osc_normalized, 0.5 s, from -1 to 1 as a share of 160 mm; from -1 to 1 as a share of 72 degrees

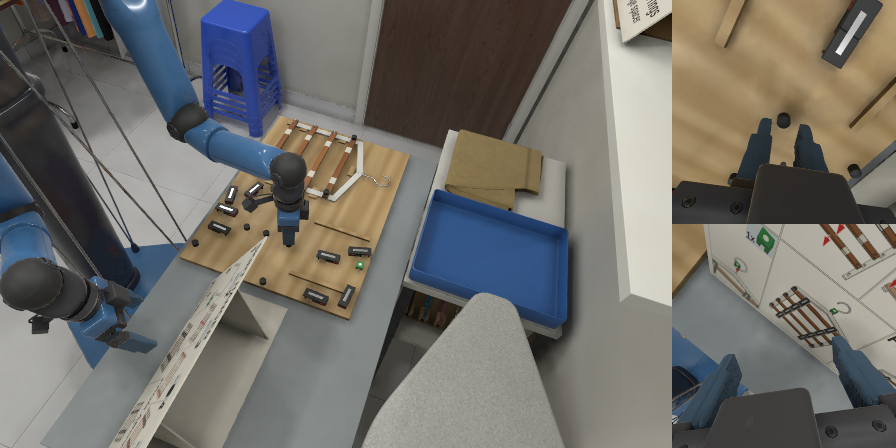R 365 -276 136, 33 29 -90, 75 -66 6, 94. L 516 77 56, 0 0 -100, 38 -93 0, 26. Base. Camera 770 -510 920, -14 60 -78, 94 33 8

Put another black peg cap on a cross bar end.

[0.000, 0.000, 0.000, 0.000, 0.000, 0.000, -1.00, -0.005, 0.000, -0.165, 0.000, 0.000, 0.000, 0.45, 0.000, 0.000, 0.000]
